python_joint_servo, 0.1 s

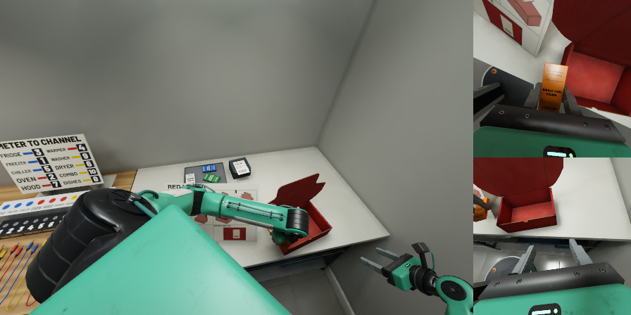R joints 13 24 -14 96 60 -72 -49, 594 -185 183, 31 63 -71, 89 -45 0, 70. L joints 34 26 -67 107 31 -103 133, 461 111 139, 11 18 -98, 92 -38 3, 43. Torso joints 914. Base. Head 40 42. Camera 119 53 861, 56 48 -68, 65 -76 0
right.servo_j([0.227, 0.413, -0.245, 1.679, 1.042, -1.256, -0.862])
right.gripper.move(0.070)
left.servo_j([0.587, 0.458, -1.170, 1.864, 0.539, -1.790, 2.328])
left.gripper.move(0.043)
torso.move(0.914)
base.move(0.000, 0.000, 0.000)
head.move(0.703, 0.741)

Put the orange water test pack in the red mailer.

right.servo_j([0.226, 0.414, -0.244, 1.681, 1.044, -1.258, -0.861])
left.servo_j([0.662, 0.378, -1.165, 1.703, 0.566, -1.751, 2.254])
left.gripper.move(0.031)
torso.move(0.913)
